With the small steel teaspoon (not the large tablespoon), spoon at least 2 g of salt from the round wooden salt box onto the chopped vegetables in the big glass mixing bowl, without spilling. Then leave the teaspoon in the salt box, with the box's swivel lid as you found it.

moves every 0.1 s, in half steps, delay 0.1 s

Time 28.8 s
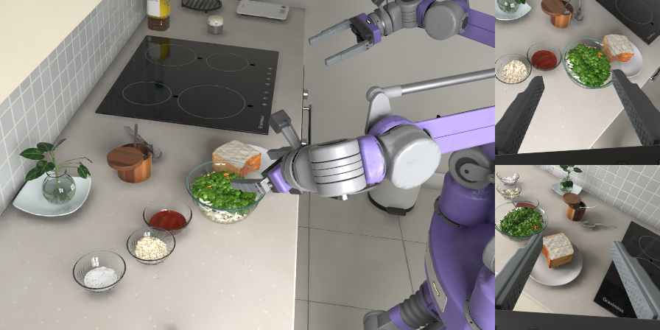C536 R555629551413541472464486592080e682601494 L516640441459557571570470565080e639595434

hold
R482510506498500497500
R456526514493500493500
R432540521490500490500
R417548522489498488500
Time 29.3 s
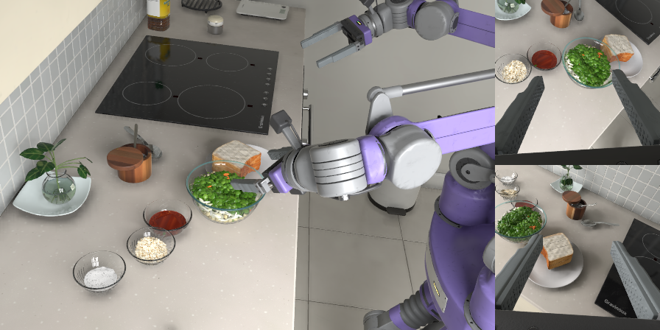C536 R546635553415544470463491593080e676597502 L516640441459557571570470565080e639595434

R411548516488498486500
R410548512488500484500
R410548508490500485500
R407546504488500486500
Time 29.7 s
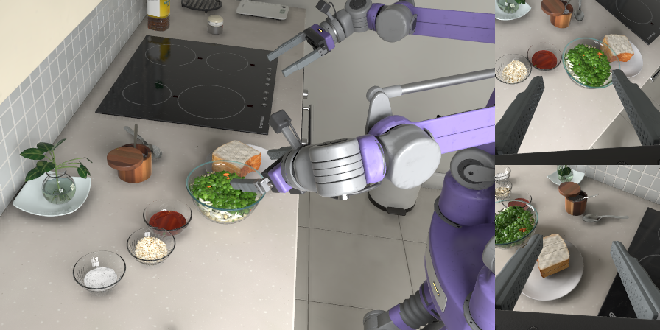C536 R526645556421550465462504592080e659594518 L516640441459557571570470565080e639595434

R407544500488500486500
R408544494488500486500
R408542487488500486500
R407540483489500488500
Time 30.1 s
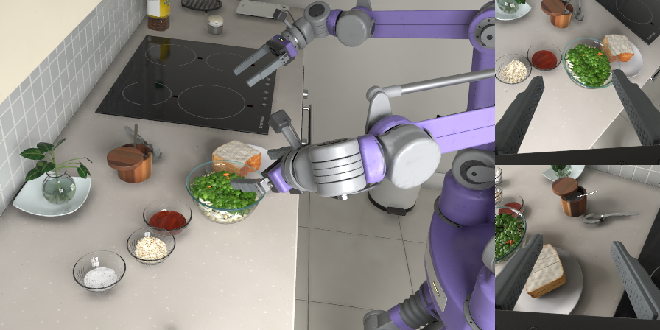C536 R505655554426554460463517591080e640598530 L516640441459557571570470565080e639595434

R407540480489500488500
R408538474489500488500
R409538471489498488500
R410536466489498488500
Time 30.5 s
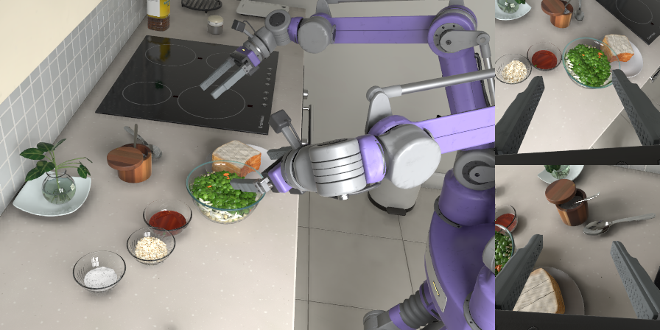C536 R484664548432557454464528589080e621607537 L516640441459557571570470565080e639595434

R412534462489500488500
R413534461489500488500
R425528463490500490500
R441522468494500492500
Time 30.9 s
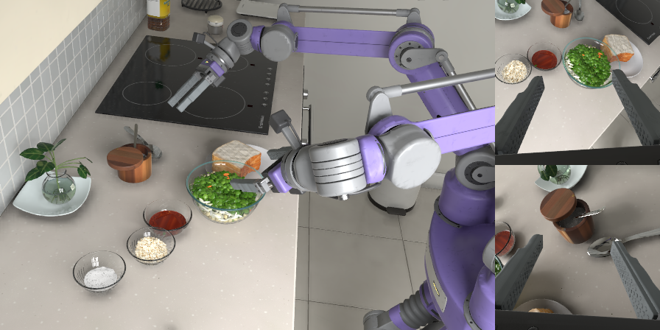C536 R466671540438560449466538586080e603621540 L516640441459557571570470565080e639595434

R463514479497500495500
R486506490
hold
hold
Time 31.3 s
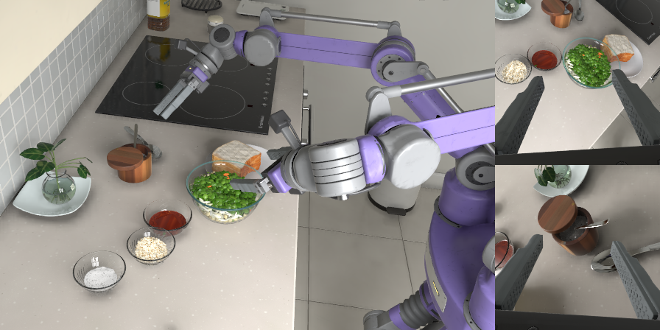C536 R461673537440561448467540585080e598626540 L516640441459557571570470565080e639595434

R498500501498502501460
R494504502493506500460
R490510503486508498460
R483514504479512498460
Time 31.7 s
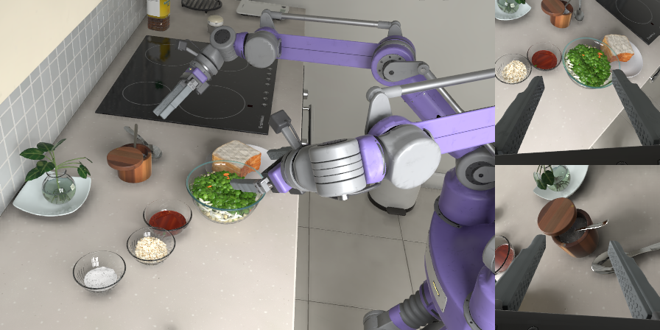C536 R460674537438558447471545584059e598627540 L516640441459557571570470565080e639595434

R480518507476516497471
R480520507473516497500
R479520505473516497500
R479518505473518497500
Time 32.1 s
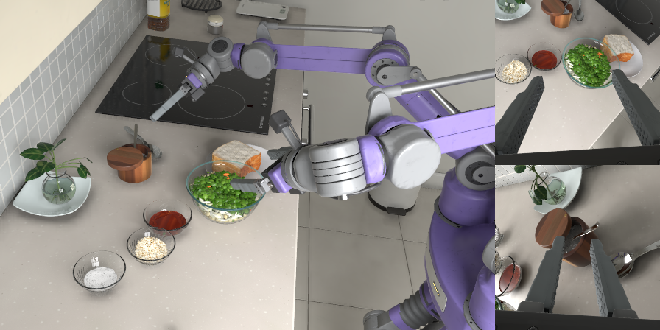C536 R455679538433549444482562576030e595631542 L516640441459557571570470565080e639595434

R479518505473518497500
R479520505474516498500
R476520505476516497500
R470520496482512498500
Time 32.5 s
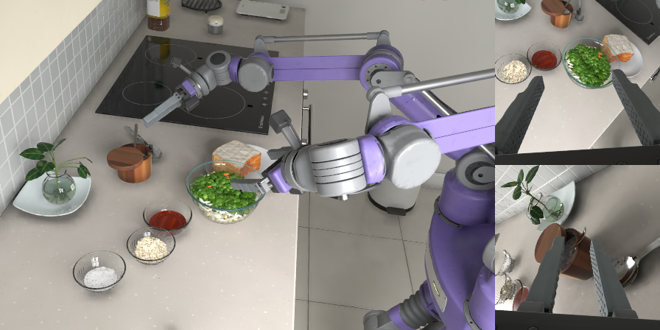C536 R450683539427540445493576564030e593635543 L516640441459557571570470565080e639595434

R465522485489508498500
R468518479494504499500
R473514480
R485508489
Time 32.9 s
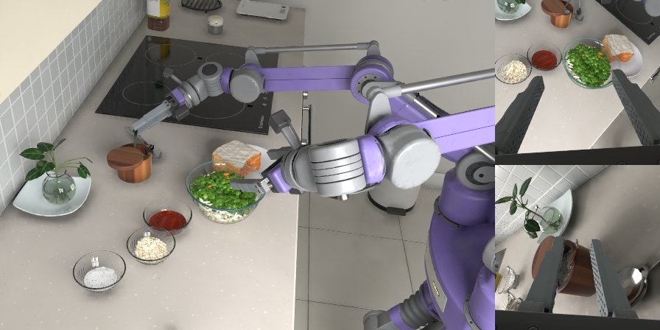C536 R444687535425537445496580560030e588642542 L516640441459557571570470565080e639595434

hold
hold
R500500500500500500470
R500500500
hold
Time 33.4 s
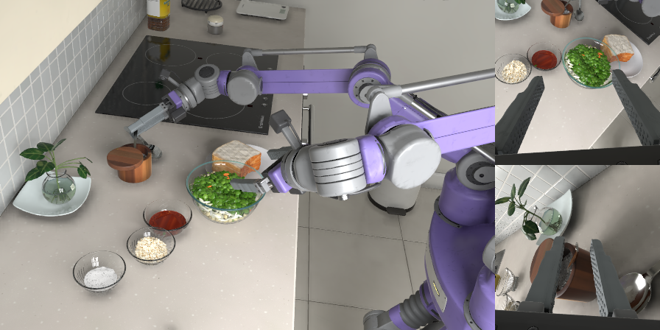C536 R443687535425537445496580560030e588643542 L516640441459557571570470565080e639595434

hold
hold
hold
hold
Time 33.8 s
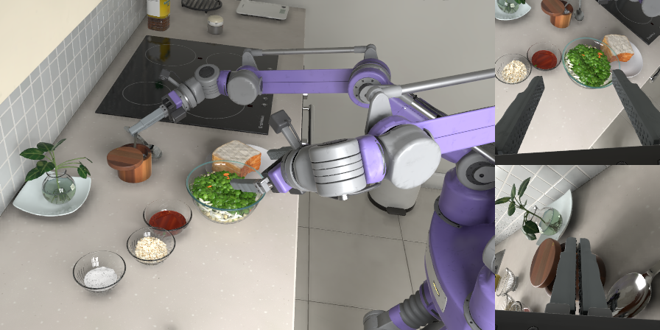C536 R443687535425537445496580560003e588643542 L516640441459557571570470565080e639595434

R501500502498498501500
R500498503496496505500
R501498504495496506500
R501498504493496505500
